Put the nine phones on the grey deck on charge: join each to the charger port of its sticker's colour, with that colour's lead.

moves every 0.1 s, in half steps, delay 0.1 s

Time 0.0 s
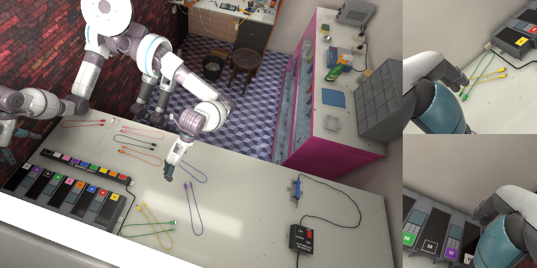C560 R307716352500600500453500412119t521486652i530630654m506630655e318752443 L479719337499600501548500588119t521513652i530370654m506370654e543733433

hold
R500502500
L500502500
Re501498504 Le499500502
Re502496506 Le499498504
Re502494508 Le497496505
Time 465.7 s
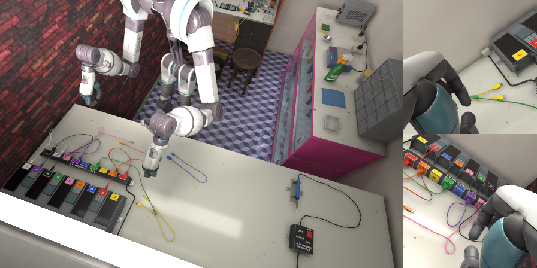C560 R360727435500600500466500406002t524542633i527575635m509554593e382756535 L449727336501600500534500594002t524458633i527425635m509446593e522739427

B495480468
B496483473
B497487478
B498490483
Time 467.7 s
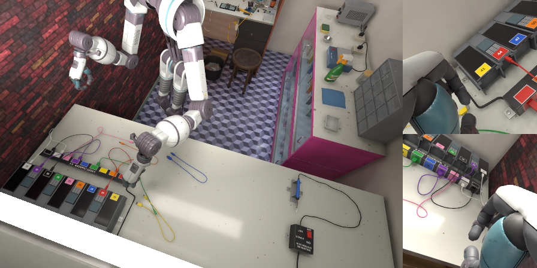C560 R341727459500600500453500412002t524542633i527575635m509554593e376756556 L430748326496600505556499583007t524461633i526422636m509446593e509737429

L542564431501508504500
L533556444501506502500
L524548455499504502500
L517536468499502502500
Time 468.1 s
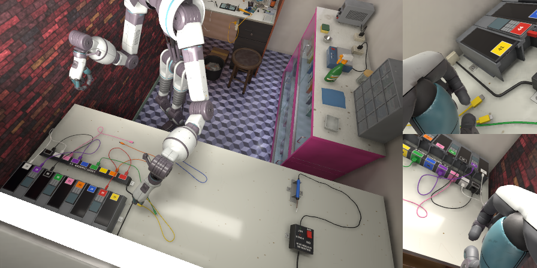C560 R341727459500600500453500412002t524542633i527575635m509554593e376756556 L439762311493599507561498579007t524461633i526422636m509446593e510733424

L512526478
L507514488
hold
hold
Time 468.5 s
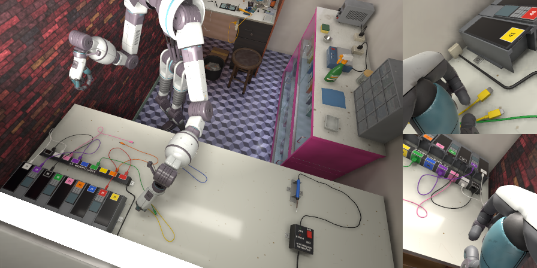C560 R341727459500600500453500412002t524542633i527575635m509554593e376755556 L441768305492599507562499579007t524461633i526422636m509446593e508731422

hold
Lt505498502i499496502m499500501
Lt530484503i499476510m499501518
Lt552464494i502435506m497464555
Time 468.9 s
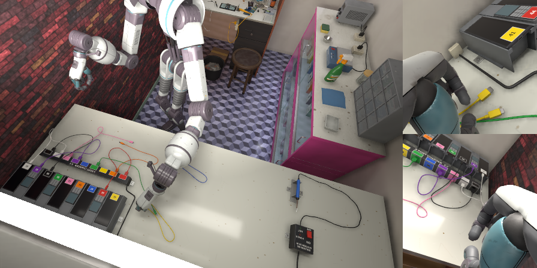C560 R341727459500600500453500412002t524542633i527575635m509554593e376755556 L442768305492599507562499579007t525461633i526421636m509446593e509731422

Lt553445477i508417488m497400553
Lt528436462i511437479m499376515
Lt496443460i509471483m501409481
Lt485465476i505489490
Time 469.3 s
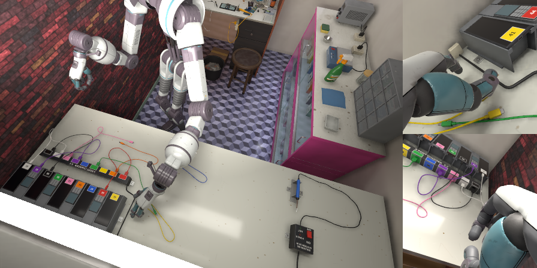C560 R341727459500600500453500412002t524542633i527575635m509554593e376755556 L441768305492599507562499579041t588406615i532337632m505354654e509731422

Lt492487489i501499500m500493494
Lt497508507i493526520m499524514
Lt493527516i489566534m499582519
Lt478542516i491600524m501616479
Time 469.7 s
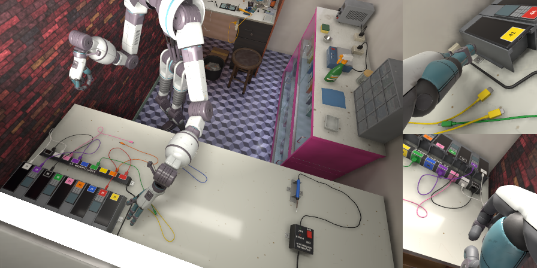C560 R341727459500600500453500412002t524542633i527575635m509554593e376755556 L442768305492599507562499579026t579376593i534334632m506325638e509731422

Lt457549504i497582507m503593448
Lt451550497i501548496m502542449
Lt453550495m501509476
Lt457549489i500507498m501503491
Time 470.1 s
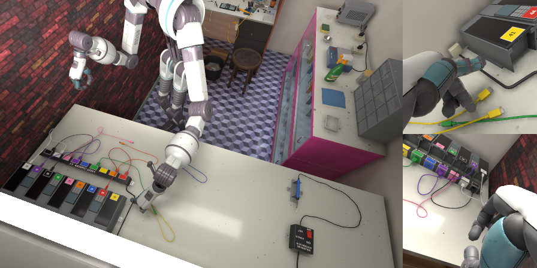C560 R341727459500600500453500412002t524542633i527575635m509554593e376755556 L442768305492599507562499579000t575396611i525430656m508444604e509731422

Lt459549487i500507498m500500494
L494500506t461547488i500507498
L480500517t462547488i499507497
L473508523t462547489
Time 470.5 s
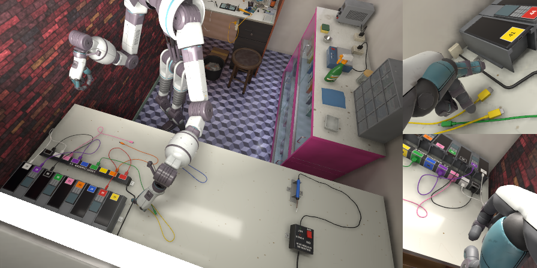C560 R341727459500600500453500412002t524542633i527575635m509554593e376755556 L441768306492599507562500579000t574396612i524429657m508446594e509732423

L475520522500502500500t463548488i498507498e486518517
L484526515t462549488i497507497
L492524507t462549491
L492516502t459551495i496506498
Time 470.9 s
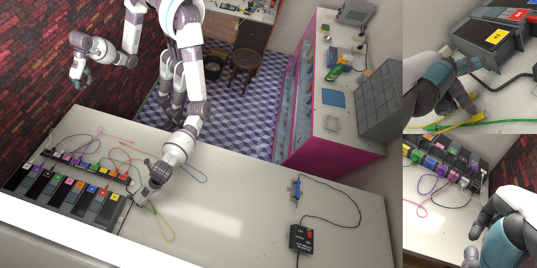C560 R341727459500600500453500412002t524542633i527575635m509554593e376756556 L436771310492599507562499578000t580393605i524431656m508445593e506735426

L485510505t458552496i496502498
L476506510t456554494i496503499
L470506511t456555493i497503499
L470506511t457554495
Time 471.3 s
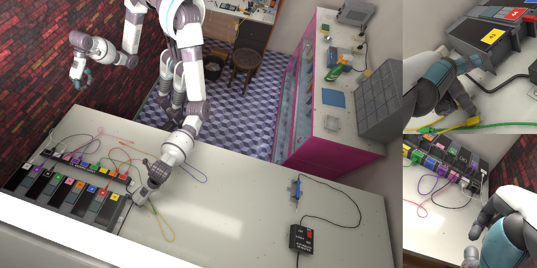C560 R342727459500600500453500412002t524542633i527575635m509554593e376755556 L433773311492599507562500578000t581393604i524432656m508445593e505736426

L472508511t454558490
L476498505t449565485i498505498
L489480497t449565485i498506498
L502472487t448566482i498505498
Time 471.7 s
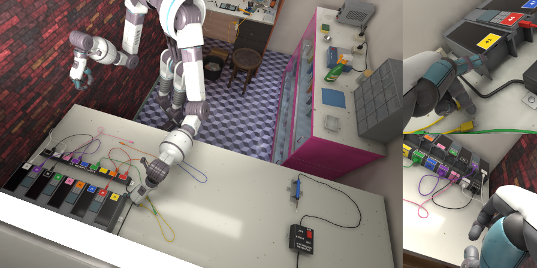C560 R342727459500600500453500411002t524542633i527575635m509554593e376756555 L431772312490599507561501579000t580393605i524432656m508445593e504737427

L516476478t451564481i497502499
L523490480t459555487i497501499
L515498489t464551486i497502499
Lt462552487
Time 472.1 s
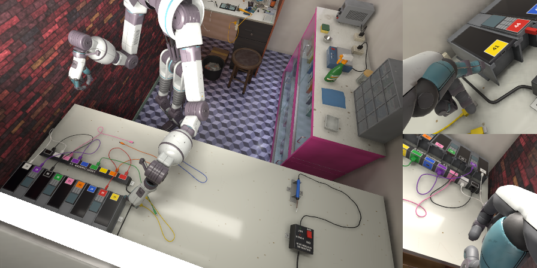C560 R341727460500600500453500412002t524542633i527575635m509554593e376755556 L432768309492599507562500578000t575395610i524430656m508445593e504733423

Lt458554492i497504499
Lt458553495i497503499
Lt460551500i497500500
Lt457553517i496484502
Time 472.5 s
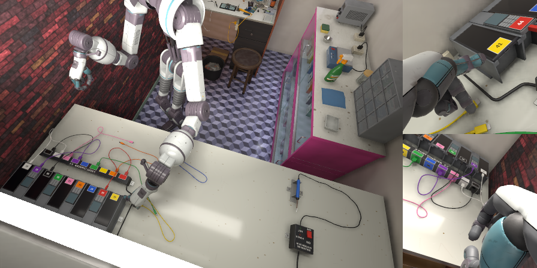C560 R341727459500600500453500412002t524542633i527575635m509554593e376755556 L433768308492599507562500578000t581392604i524430656m508445593e504733423

Lt455570537i494462501
Lt456589545i494454496
Lt450615544i496458493
Lt444630546
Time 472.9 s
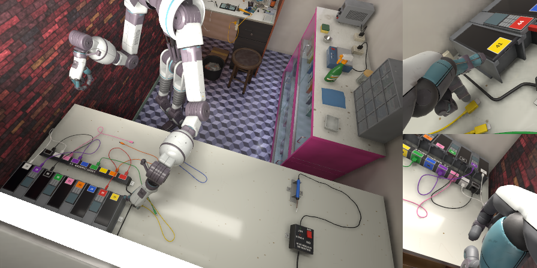C560 R341727459500600500453500412002t524542633i527575635m509554593e376755556 L433768308492599507562500578000t583391600i519394658m508445593e504733423

Lt447628547
Lt452616533i501497499
Lt444552509i502499500
Lt478506499i502508503
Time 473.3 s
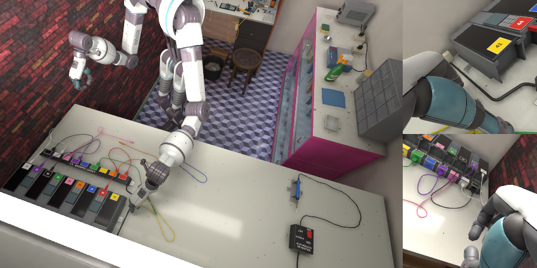C560 R341727459500600500453500412002t524542633i527575635m509554593e376756556 L433768308492599507562500578074t546502652i518369652m508445593e504733423

L500500500500498500500t489494501i501512504
Lt494492501i501514504
Lt498490501i501511502
L502500499t499489500i501507500
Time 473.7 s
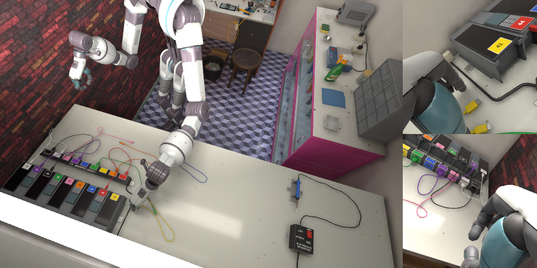C560 R341727459500600500453500412002t524542633i527575635m509554593e376755556 L433768308492599507562500579071t524504652i520380655m508446593e504733423

Lt499488500i501504499
Lt499490498i500503499
Lt500490492i500506499
Lt501489486i501508498
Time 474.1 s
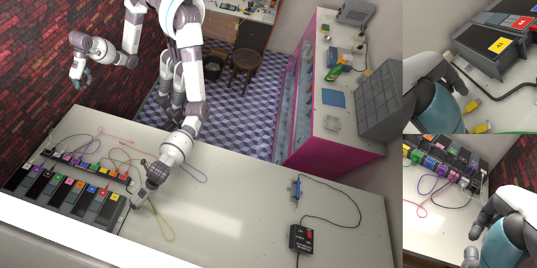C560 R341727459500600500453500412002t524542633i527575635m509554593e376755556 L434768308492599507562500579052t523490652i521389655m508446593e504733423

Lt501492487i501508494
Lt501493489i502508489
Lt500493494i502508485
Lt500492497i502509487
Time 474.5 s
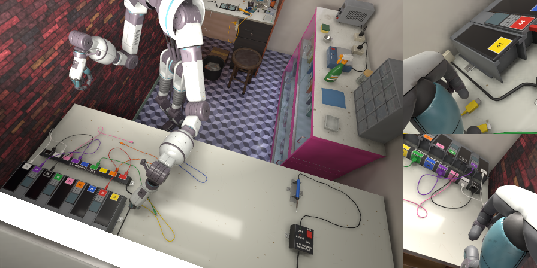C560 R341727459500600500453500412002t524542633i527575635m509554593e376755556 L434768308492599507562500579034t524478637i522401649m508446593e504733423

Lt500496499i502509492
Lt500500499i501503497
Lt500502500i500502499
Li500502500
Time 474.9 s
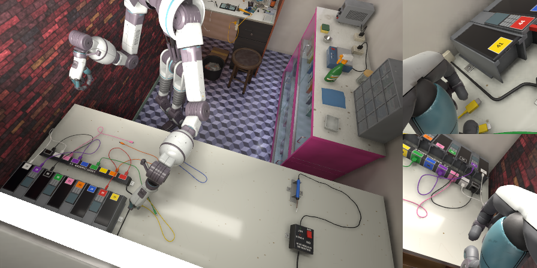C560 R341727459500600500453500412002t524542633i527575635m509554593e376755556 L434768308492599507562500579023t524472633i525411635m508446593e504733423

Lt500498500
Lt500497499i500503499m500500499
Lt501500500i500501500m501500500
Lt500498500i500503500
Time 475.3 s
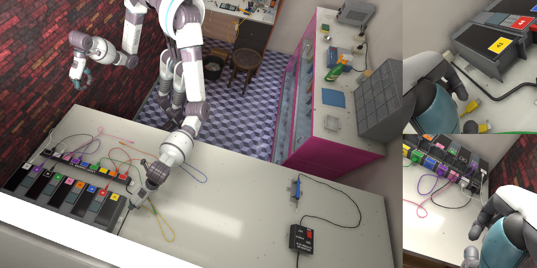C560 R341727459500600500453500412002t524542633i527575635m509554593e376755556 L434768308492599507562500579021t524471633i525414635m508445593e504733423

Lt500495500i500505500
Lt500491500i501505500m499500500
Lt500496500i501505500m499500500
Li500504500
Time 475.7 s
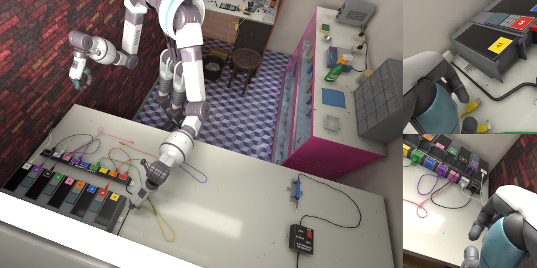C560 R341727459500600500453500412002t524542633i527575635m509554593e376755556 L434768308492599507562500579012t524465633i526419635m509446593e504733423

Lt500499500
hold
Lt500497500
Lt500499499i500503499m500500499
Lt500501500i500500501m501500500
Lt500501500i500500501
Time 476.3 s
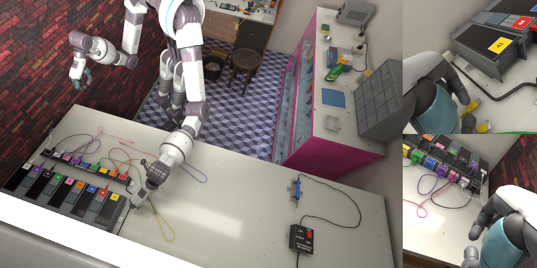C560 R341727459500600500453500412002t524542633i527575635m509554593e376755556 L434768308492599507562500579007t524462633i526423635m508446592e504733423

Lt500499500i500499500m500500501
Lt500498500
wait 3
L509514508497502503500
L517526514494502506500
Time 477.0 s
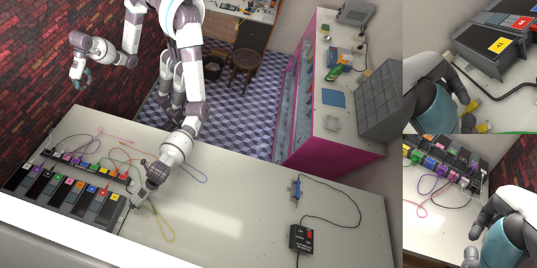C560 R341727459500600500453500412002t524542633i527575635m509554593e376755556 L434768308492599507562500579007t524461633i526422635m509446593e504733423

L519536513492502507500
L511532507494502506500
L504528505
L501522502
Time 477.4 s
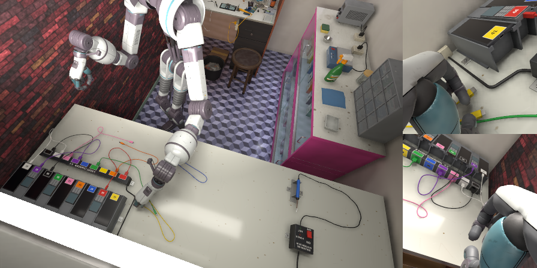C560 R342727459500600500453500412002t524542633i527575635m509554593e376756556 L437775310487599502563506578007t524461633i526422635m509446593e508737429

hold
hold
hold
hold
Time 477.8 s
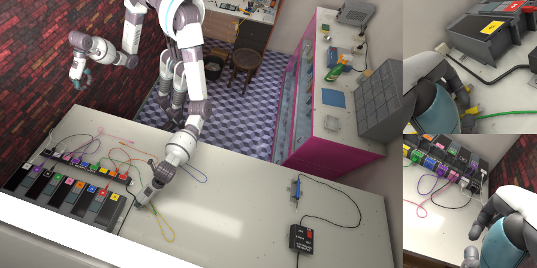C560 R341727459500600500453500412002t524542633i527575635m509554593e376755556 L437777311487599502563506578007t524461633i526422635m509446593e508738430

L500504500
L500506500
hold
hold
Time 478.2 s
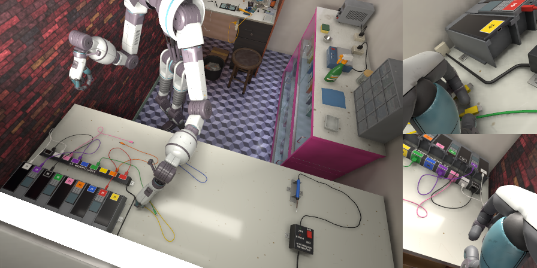C560 R341727459500600500453500412002t524542633i527575635m509554593e376755556 L437778311487599502563506578007t524461633i526422635m509446593e508738430

hold
Li500501500
L499500498t500496500i500505500
hold
Li501505500
Lt500497500i501505500
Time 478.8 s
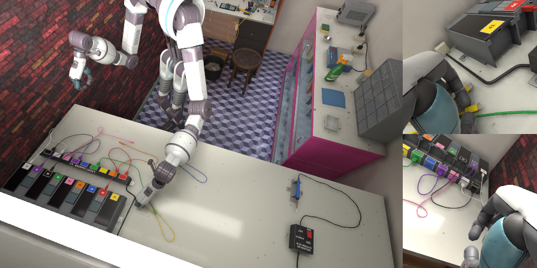C560 R341727459500600500453500412002t524542633i527575635m509554593e376756556 L437778310487599502563506578001t524458633i527427635m509446593e508738430

Li501505500
Lt500497500i500499500
Lt500500499i500501500
L500502500t500497499i500504498m500500498
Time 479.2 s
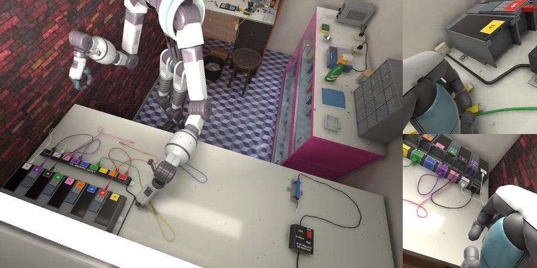C560 R341727459500600500453500412002t524542633i527575635m509554593e376756556 L437777311487599502563506578000t524457633i527428636m509446593e508738430

Lm500500496
L498502501i501505498
L490500503t501496499m500500496
L480500508t501495498i501506497m500500496
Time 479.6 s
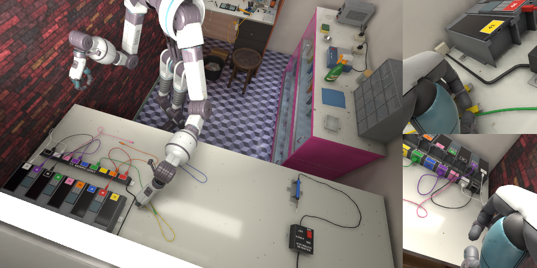C560 R341727459500600500453500412002t524542633i527575635m509554593e376755556 L436778311487599502563506578000t524457633i527430636m509446590e508738430

L474500510i501506497m500500496
L474500510t501494498i501507497m500500496
L476500510t501493497i501507496m500500496
L480502508i501508496
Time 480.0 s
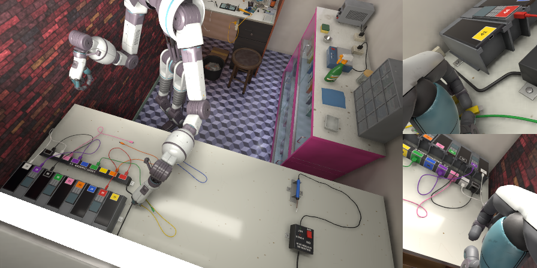C560 R341727459500600500453500412002t524542633i527575635m509554593e376755556 L430777313488599502563506578000t524457633i527430636m509445584e505739431

L487502504t501492497m500499497
Lt501491496i502509495
hold
Lm500500498
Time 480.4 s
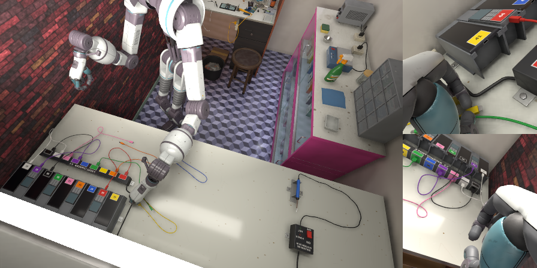C560 R341727459500600500453500412002t524542633i527575635m509554593e376755556 L429777313487599502563506578000t524457633i527430636m509444581e504739431

hold
L500498500t502489495i502511494
L500496500i502512494
L500492500t502488494i502512493
L502488499i502513493
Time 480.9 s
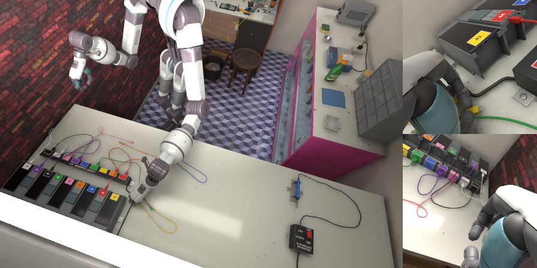C560 R341727459500600500453500412002t524542633i527575635m509554593e376756556 L429777313487599502563506578000t524456633i528430636m509445579e504739431

L500480500
L500474500
L500480500
L500492500
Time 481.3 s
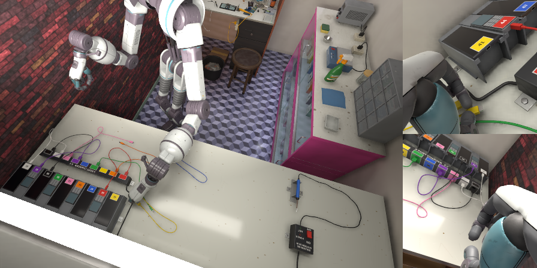C560 R341727459500600500453500412002t524542633i527575635m509554593e376755556 L429772313488599502563506578000t524457633i527430636m509445579e505738430

hold
hold
L515496516501500502500
L533494534501500504500e531518532
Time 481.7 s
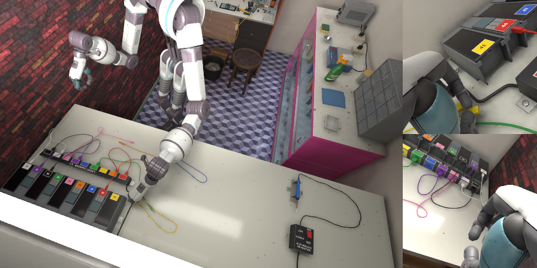C560 R341727459500600500453500412002t524542633i527575635m509554593e376756556 L429772314487599502563506578000t524457633i527430637m509445579e505738430

L544504541501500504500
L539514540501500504500
L527522525
L512526511t501490496i502510495
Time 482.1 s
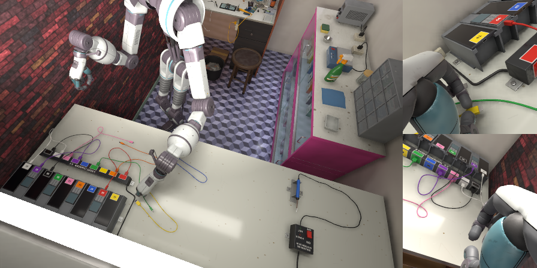C560 R342727459500600500453500412002t524542633i527575635m509554593e376756556 L438773322485599502562508578000t524457633i527430637m509445579e513742437

L502520501t500497499i500503499
Lt500501500i500499500
hold
Lt500502500
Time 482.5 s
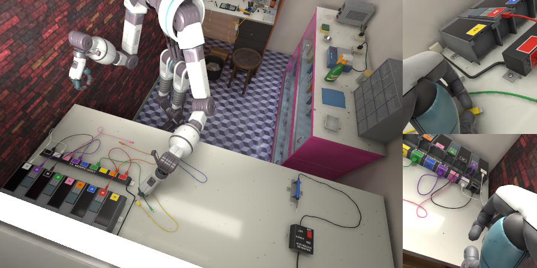C560 R341727459500600500453500412002t524542633i527575635m509554593e376756555 L438776323485599503562508578000t524457633i527430637m509445579e514743439

Lt500503500i499495500m500501504
Lt500506500i499492499m500501508
Lt500504500i499494499m500502509
Lm500500508
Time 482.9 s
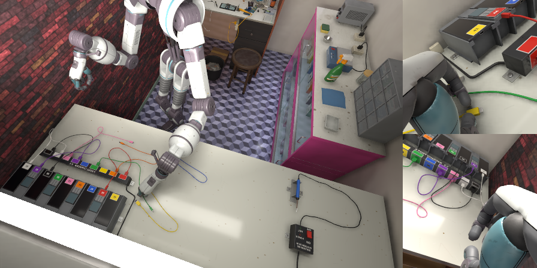C560 R341727459500600500453500412002t524542633i527575635m509554593e376756556 L438776323485599503562508578006t524461633i526424636m509446585e514743439

Lt501499500m500500506
L500498500m500499504
L501484498t500499500
L505472494502500499500
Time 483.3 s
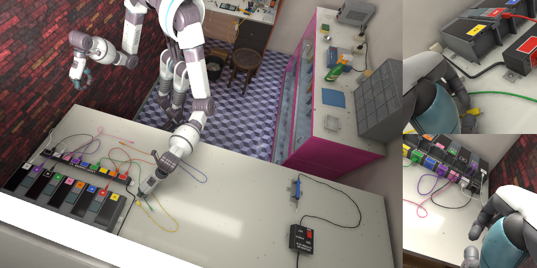C560 R341727459500600500453500412002t524542633i527575635m509554593e376756556 L438776323485599503562508578007t524461633i526422636m509446592e514743439

L510466486504500493500
L516470478507500488500
L516478476505500490500
L515488481504500493500
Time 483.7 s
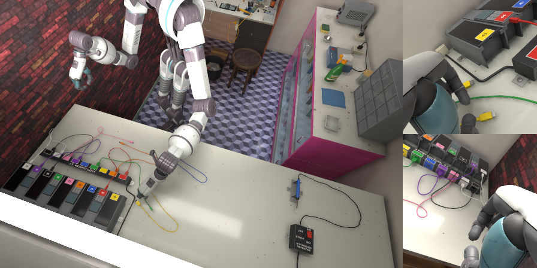C560 R341727459500600500453500412002t524542633i527575635m509554593e376756555 L441769319490599506563502578007t524461633i526422636m509446593e515740434

L510494491
hold
hold
hold
